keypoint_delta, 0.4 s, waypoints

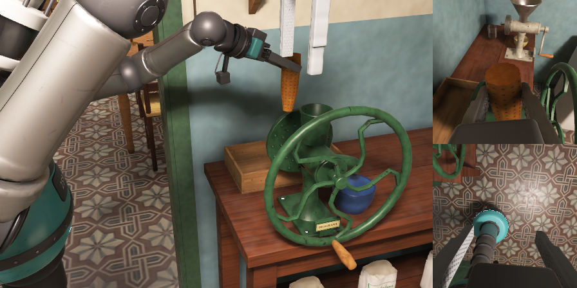R 108 159 559, 0 100 0, 25 0 -97, 80. L 159 292 938, 80 48 36, 47 -11 -88, 38. Camera 743, -2 46 89, 100 3 0

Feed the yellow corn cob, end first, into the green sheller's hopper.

R500500500 L561509533507481503524468491
